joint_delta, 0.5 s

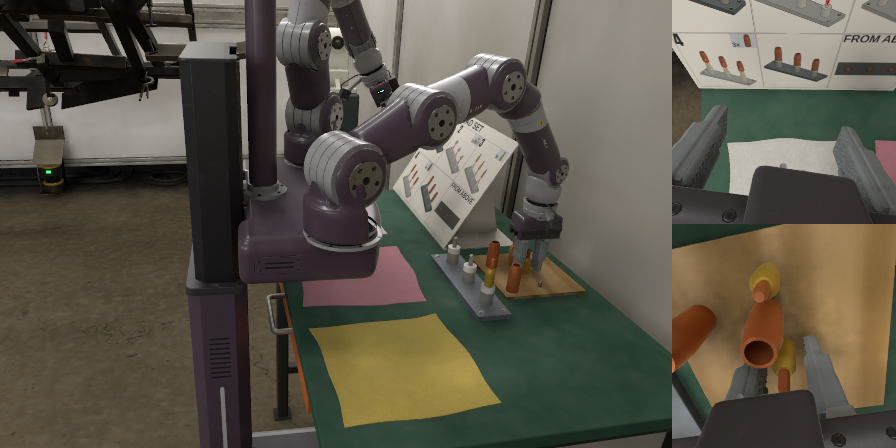R joints -22 63 -1 78 0 40 -70, 519 3 849, -1 0 -100, 100 3 -1, 34. L joints 53 -19 26 129 43 32 -96, 295 367 1076, 47 3 -88, -12 -99 -9, 94. Torso joints 719. Base. Camera -97 -981 1414, 17 90 -41, 99 -16 4

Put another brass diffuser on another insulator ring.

R500500500499499501500491
